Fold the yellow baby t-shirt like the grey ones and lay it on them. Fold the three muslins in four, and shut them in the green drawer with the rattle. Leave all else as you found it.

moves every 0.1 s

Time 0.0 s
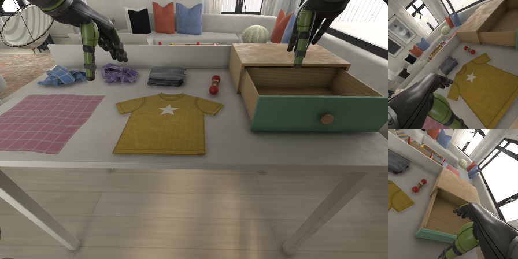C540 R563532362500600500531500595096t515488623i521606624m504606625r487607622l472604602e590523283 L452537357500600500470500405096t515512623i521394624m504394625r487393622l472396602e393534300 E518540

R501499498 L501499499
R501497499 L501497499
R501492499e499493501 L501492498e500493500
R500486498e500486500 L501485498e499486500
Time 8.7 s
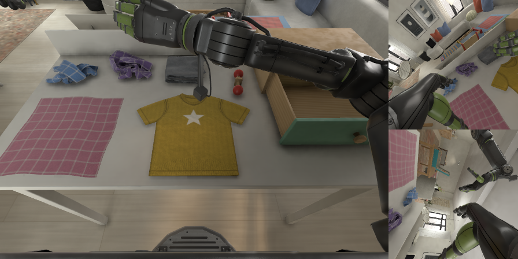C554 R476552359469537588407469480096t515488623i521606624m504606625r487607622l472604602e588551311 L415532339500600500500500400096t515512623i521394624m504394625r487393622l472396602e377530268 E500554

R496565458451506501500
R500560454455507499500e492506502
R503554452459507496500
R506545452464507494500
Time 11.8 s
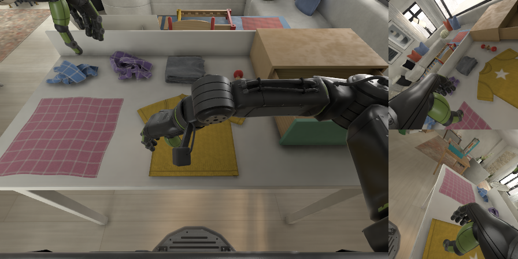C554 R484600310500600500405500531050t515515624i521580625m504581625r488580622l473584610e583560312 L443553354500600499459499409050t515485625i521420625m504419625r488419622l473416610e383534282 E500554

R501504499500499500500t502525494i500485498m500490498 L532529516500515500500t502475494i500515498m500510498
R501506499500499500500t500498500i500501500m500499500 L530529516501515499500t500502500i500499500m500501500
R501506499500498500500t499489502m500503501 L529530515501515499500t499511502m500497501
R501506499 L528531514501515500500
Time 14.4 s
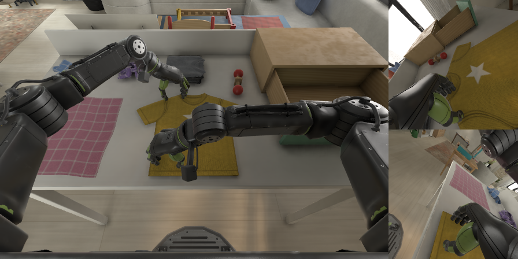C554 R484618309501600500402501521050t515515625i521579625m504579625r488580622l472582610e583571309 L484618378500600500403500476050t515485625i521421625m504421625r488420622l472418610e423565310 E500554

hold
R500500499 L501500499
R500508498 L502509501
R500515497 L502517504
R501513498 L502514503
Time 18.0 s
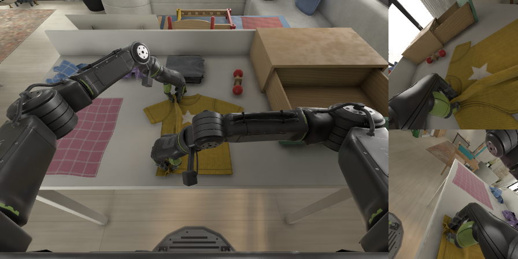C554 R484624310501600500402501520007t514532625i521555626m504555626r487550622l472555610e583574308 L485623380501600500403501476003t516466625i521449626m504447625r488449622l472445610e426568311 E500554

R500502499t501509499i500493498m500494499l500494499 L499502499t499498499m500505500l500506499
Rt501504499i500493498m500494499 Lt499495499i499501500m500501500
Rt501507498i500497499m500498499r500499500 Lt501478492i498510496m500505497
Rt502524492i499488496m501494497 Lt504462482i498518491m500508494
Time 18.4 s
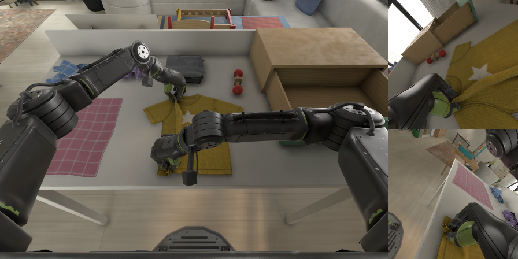C554 R484624310501600500402501520004t515533626i521552626m504551626r487548621l472549609e583574308 L485623380501600500403500476002t516466625i521449626m504449626r488453622l472451609e426568311 E500554

Rt505540481i498480490m501490494 L498503499t506453472i497525486m501512493
Rt507549471i497473486m501486492
hold
R501503499 Li497526486
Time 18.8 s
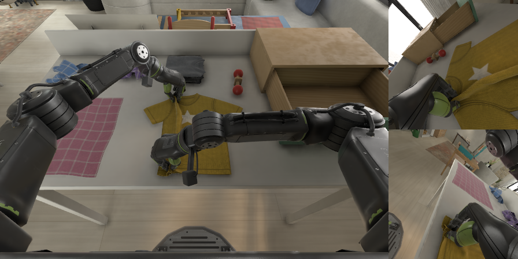C554 R484624310500600500402500520001t515535625i521551626m507552626r487548622l472549609e583574308 L485623380501600500403501476000t516463625i522449626m502451624r488453622l472451609e426568311 E500554

hold
hold
R501502498
hold
hold
R500503498
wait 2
R501502498
L499502498
hold
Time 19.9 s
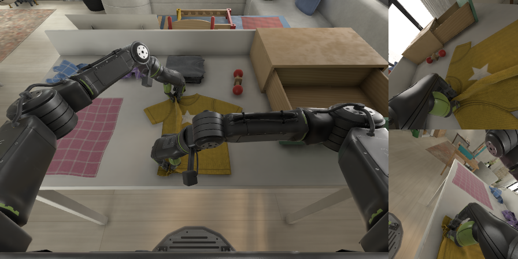C554 R484624310500600500402500520001t515535625i521551626m508552626r487548622l472549609e583574308 L485623380501600500403501476000t516463625i521448626m502451624r488453622l472451609e426568311 E500554

R501503498
hold
L499503499
hold
R501502498
hold
R501503498
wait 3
R500498498 L499498498
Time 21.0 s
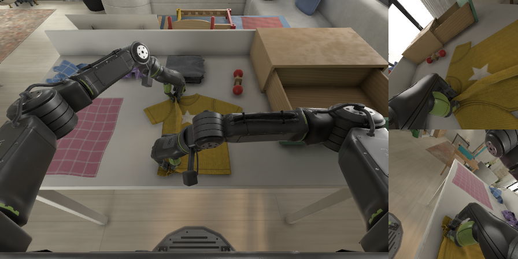C554 R484624310500600500402500520001t515535625i521551626m508552626r487548622l472549609e583574308 L485623380501600500403501476000t516463624i521448626m502451624r488453622l472451609e426568311 E500554

R500493498 L498493498
R499486497 L497487499i497527486
R498481497 L497481499
R498479498 L497478498
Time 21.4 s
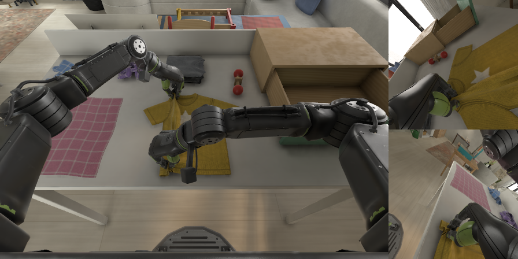C554 R483618309501600500402501520001t515536625i521551626m508552626r487548622l472549609e583572308 L484618380500600500403500476000t516461624i522447626m502452624r488453622l472451609e424566311 E500554

R498479498 L496478499
R497479498 L496479499
R496479499 L496480499
R495480499 L496479499e497486501
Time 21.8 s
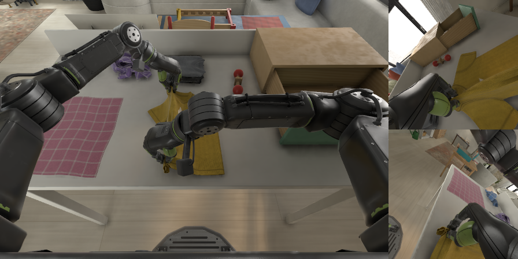C554 R482610309500600500402501520001t515536625i521551626m508552626r487548622l472549609e581567310 L482609380500600500403500476000t516461624i522447626m502452624r488453622l472451609e422562311 E500554

R495480499 L495479499e497488500
R495480499 L494480499e497490500
R495480498 L494481499
R494479498 L494480499
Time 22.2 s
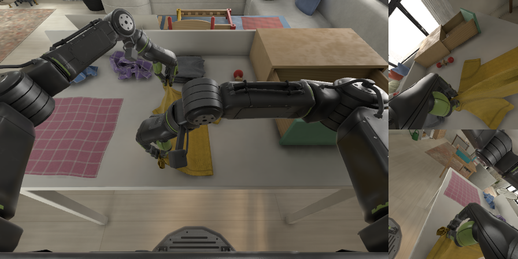C554 R479602309501600500402501520001t515536625i521551626m508552626r487548622l472549609e578563312 L479601380500600500403500476000t516461624i522447626m502452624r488453622l472451609e420558311 E500554

R493480499 L494479499
R493481499 L494480499
R493481499 L494480499
R494484499 L494484499
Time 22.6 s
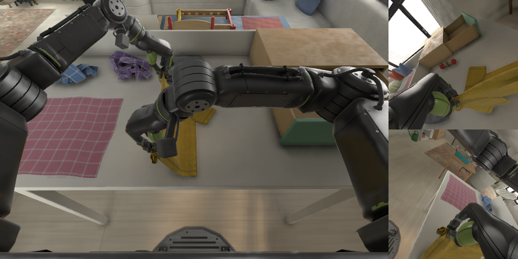C554 R477595309501600500402501521001t515536625i521551626m508552626r487548622l472549609e574558314 L477594380500600500403500476000t516461624i522447626m502452624r488453622l472451609e418554311 E500554

R496488498 L496488499
hold
R500498499
hold
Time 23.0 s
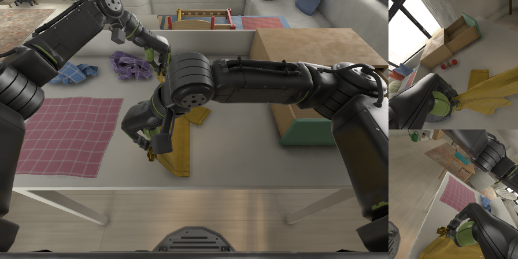C554 R475592309501600500402501521001t515536625i521551626m508552626r487548622l472549609e573556315 L475591380500600500403500476000t516461624i522447626m502452624r488453622l472451609e418553311 E500554

L501499498
hold
hold
hold
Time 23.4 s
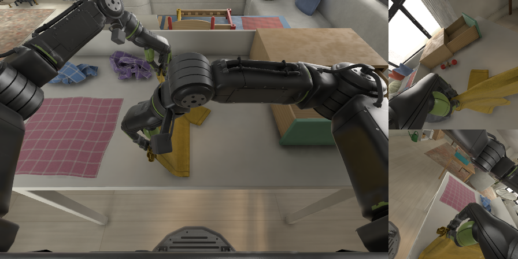C554 R475592309501600500402501520001t515536625i521551626m508552626r487548622l472549609e573556315 L475591380500600500403500476000t516461624i522447626m502452624r488453622l472451609e418553310 E500554

hold
hold
hold
hold
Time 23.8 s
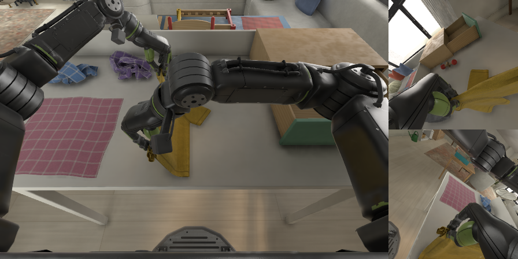C554 R475592309501600500402501520001t515536625i521551626m508552626r487548622l472549609e573556315 L475591380500600500403500476000t516461624i522447626m502452624r488453622l472451609e418553310 E500554

R498494499 L498493499
R495488499 L494488499
R491481498 L490482499
R488477498 L487478499
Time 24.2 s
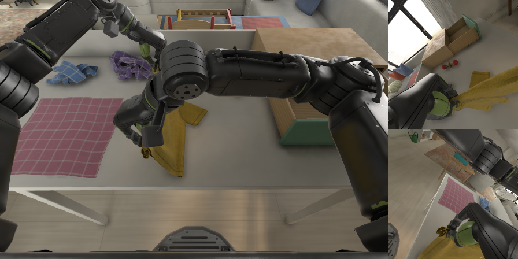C554 R472586309500600500402500520001t515536625i521551626m508552626r487548622l472549609e570553315 L472586380500600500403500476000t516461624i522447626m502452624r488453622l472451609e417551310 E500554

R486476499e484481503 L485475500501499501500
R485476499 L485476499
R485476499 L485477499
R486477499 L485477499
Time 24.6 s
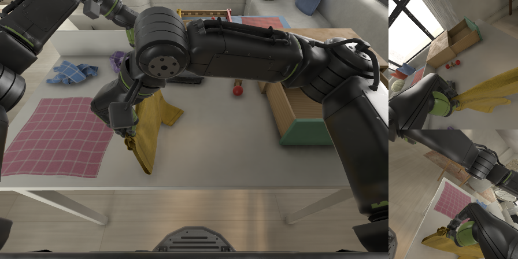C554 R465576309501600500402501521001t515536625i521551626m508552626r487548622l472549609e563546317 L465576380500600500403500475000t516461624i522447626m502452624r488453622l472451609e415546309 E500554

R486477499 L485477499
R485477498 L485477499
R484478498 L484477499
R484478498 L484478498
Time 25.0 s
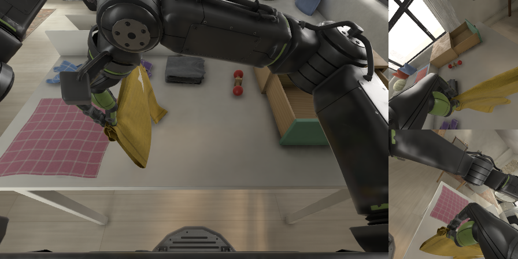C554 R458567309501600500402501521001t515536625i521551626m508552626r487548622l472549609e555540316 L458567380500600500403500475000t516461624i522447626m502452624r488453622l472451609e414542309 E500554

R483479498e484480496 L483478498e501485499
R483479498e485473495 L483479499e503483498
R483479498e485472493 L483478499e505485500
R483480498e485474492 L484479498
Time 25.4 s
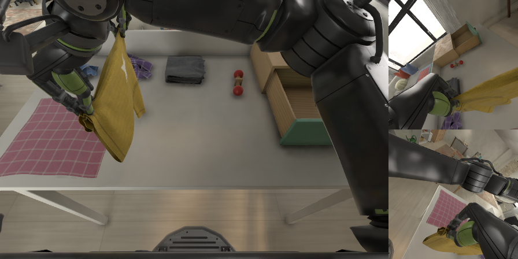C554 R451559309501600500402501521001t515536625i521551626m508552626r487548622l472549609e548529314 L451559380500600501403500475000t516461624i522447626m502452624r488453622l472451609e414535308 E500554

R486484499e487481493 L486484498
R490488499e491487494 L490488499
R495493499e495494497 L496493499
Re499498499 L500497498
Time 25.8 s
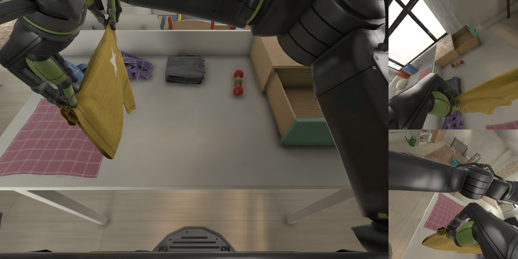C554 R446554309500600500402500521001t515536625i521551626m508552626r487548622l472549609e544523311 L446554380500600500403500475000t516461624i522447626m502452624r488453622l472451609e416532308 E500554

hold
hold
hold
hold
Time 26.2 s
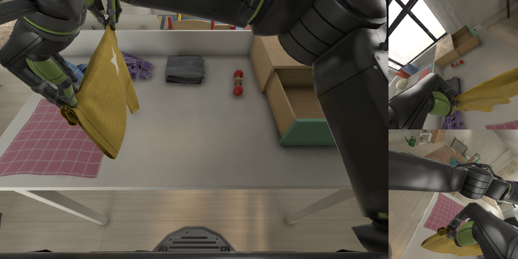C554 R446554309500600500402500521001t515536625i521551626m508552626r487548622l472549609e544522311 L446554380500600500403500475000t516461624i522447626m502452624r488453622l472451609e415532308 E500554

R501499498
L502499498
hold
hold
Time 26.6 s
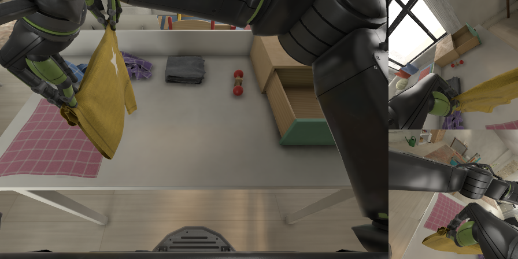C554 R446554309500600500402500521001t515536625i521551626m508552626r487548622l472549609e544522311 L446554380500600500403500475000t516461624i522447626m502452624r488453622l472451609e415532308 E500554

hold
hold
hold
hold
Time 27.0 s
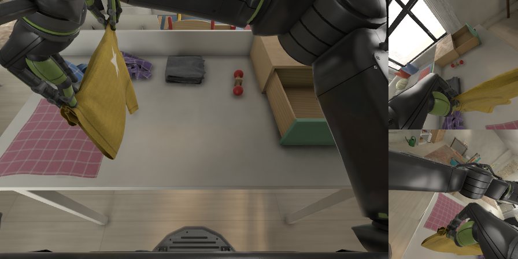C554 R446554309500600500402500521001t515536625i521551626m508552626r487548622l472549609e544522311 L446554380500600500403500475000t516461624i522447626m502452624r488453622l472451609e415532308 E500554

hold
hold
hold
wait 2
R502499498 L502499498
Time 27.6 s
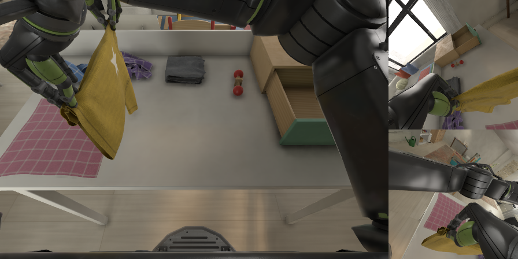C554 R446554309500600500402500521001t515536625i521551626m508552626r487548622l472549609e544522311 L446554380500600500403500475000t516461624i522447626m502452624r488453622l472451609e415532308 E500554

R507502498 L506501498500501500500
R512504499500499500500e513497501 L512504498500502500500
R519508499500498500500e520495501 L520507499500503500500
R524510499500498501500e524501503 L524509499500503500500
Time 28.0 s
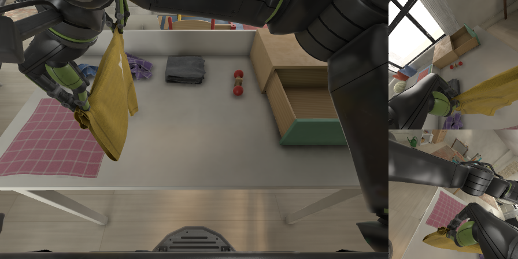C554 R452557309500600500402500519001t515536625i521551626m508552626r487548622l472549609e549521312 L452557380500600500402500478000t516461624i522447626m502452624r488453622l472451609e416533309 E500554

R525512499500498501500 L525510499500504500500
R524513498500498500500 L524512498500504500500
R523515498 L523513498
R522515499 L522514498
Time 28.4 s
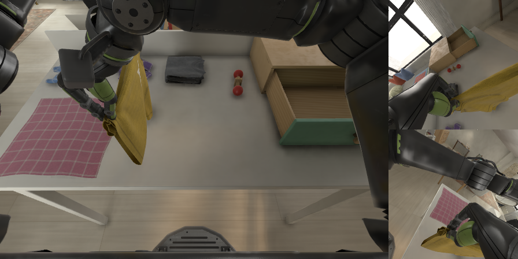C554 R462563309500600500401500517001t515536625i521551626m508552626r487548622l472549609e559525313 L461563380500600500402500482000t516461624i522447626m502452624r488453622l472451609e419537310 E500554

R521516499 L521516498
R521517499 L521517499
R522517499 L522518499
R522517499 L522518498
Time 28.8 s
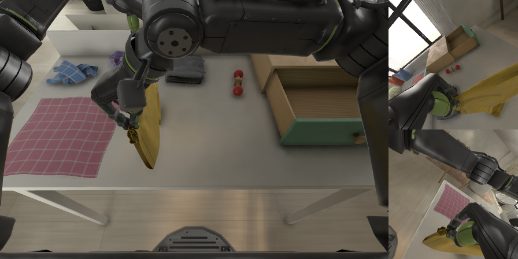C554 R471571309500600500401500517001t515536625i521551626m508552626r487548622l472549609e569530314 L470571380500600500402500482000t516461624i522447626m502452624r488453622l472451609e420542311 E500554

R521518498500500501500e521519500 L521517498500500501500
R520517499 L521517499
R521517499500500502500 L521517499500500502500
R521518499500500502500 L521518499500500502500
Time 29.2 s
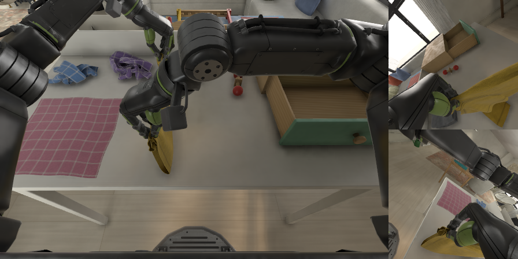C554 R478578309498600500401498517001t515536625i521551626m508552626r487548622l472549609e578538313 L478578380498600499402498482000t516461624i522447626m502452624r488453622l472451609e424546313 E500554

R521518499500500502500 L521517498501500502500e511504503
R520518499500500502500 L520517498501500503500
R520518499500500502500 L520517499
R520518499500500502500 L520518499500500502500
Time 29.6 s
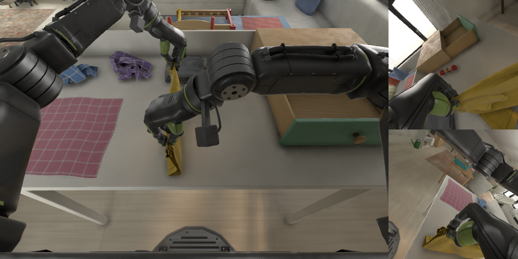C554 R487587309494600500402494517001t515536625i521551626m508552626r487548622l472549609e589545310 L487586380495600500402495482000t516461624i522447626m502452624r488453622l472451609e428548314 E500554

R520519499500500502500 L520519499500500503500
R520518499500500502500 L519518499
R520518499500500502500 L519518498500500502500
R519519498500500503500 L519518498500500503500
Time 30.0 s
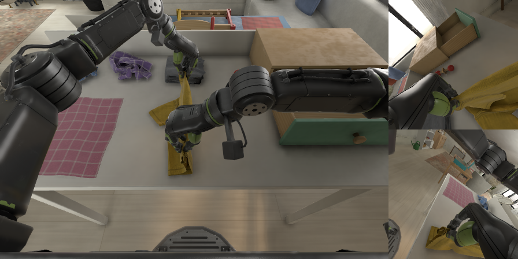C554 R495595309491600500402491517001t515536625i521551626m508552626r487548622l472549609e599551305 L495594380491600500402491482000t516461624i522447626m502452624r488453622l472451609e435551315 E500554

R519519499500500503500e525513483 L520518499501500503500
R520518499500500504500e524510481 L520517499501500504500
R520518499500500505500 L519518499500500505500
R520518499500500505500 L519518499500500505500
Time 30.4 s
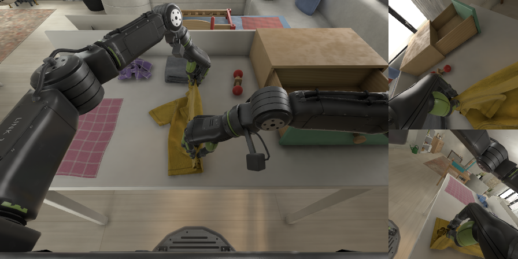C554 R505604309483599500403483517001t515536625i521551626m508552626r487548622l472549609e609557296 L504604380484599499403484482000t516461624i522447626m502452624r488453622l472451609e445553316 E500554

R520519499500500505500 L519518498501501505500
R519519499500500505500 L519518498501501505500
R519519500500500505500 L519518499500500506500
R518518500500500505500 L519517500500500506500
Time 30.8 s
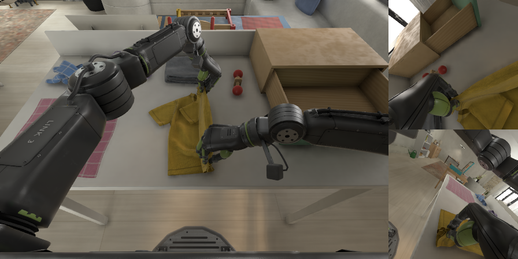C554 R512612309476597500404477517001t515536625i521551626m508552626r487548622l472549609e618561286 L512611380477597500404477483000t516461624i522447626m502452624r488453622l472451609e459555315 E500554

R517516499500500505500 L515513499501500505500e562498484
R515515498500500505500 L507507497501500503500e545496486
R511512498500500505500 Le520498493
R505506499
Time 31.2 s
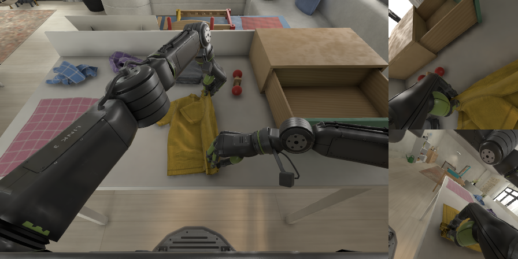C554 R518619309468595500407468517001t515536625i521551626m508552626r487548622l472549609e622564278 L516616380472596500405473483000t516461624i522447626m502452624r488453622l472451609e477554311 E500554

hold
hold
hold
hold
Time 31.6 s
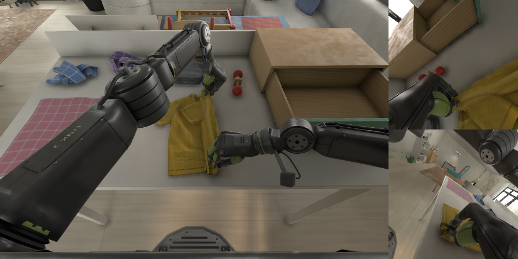C554 R519619309468595500407469517001t515536625i521551626m508552626r487548622l472549609e623564277 L516616380472596500405473483000t516461624i522447626m502452624r488453622l472451609e477554310 E500554

hold
R497499498
hold
hold
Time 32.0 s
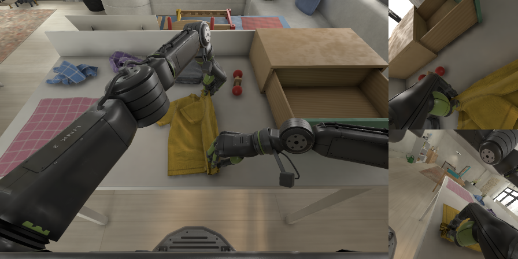C554 R518619309468595500407469517001t515536625i521551626m508552626r487548622l472549609e623564278 L516616380472596500405473483000t516461624i522447626m502452624r488453622l472451609e477554310 E500554

hold
hold
R500499499 L500499498500498499500e485506504
R502500499500500499500 L502501497501497497500e470514509
R504501499 L502504496501496495500
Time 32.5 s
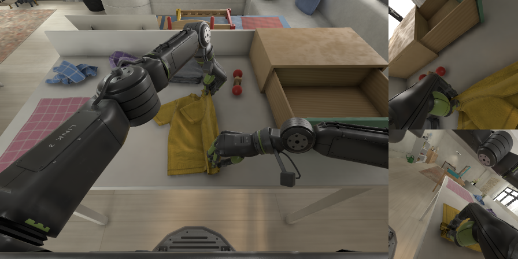C554 R519619309468595500407469517001t515536625i521551626m508552626r487548622l472549609e623564277 L516616380474597500405474480000t516461624i522447626m502452624r488453622l472451609e470557313 E500554

R505502499500500498500 L504502497501494492500
R506502498500500498500 L505504496501493492500e479508505
R506501498500500498500 L506503497501493492500e483505504
R506502499500500498500 L506503498501494492500e486504502
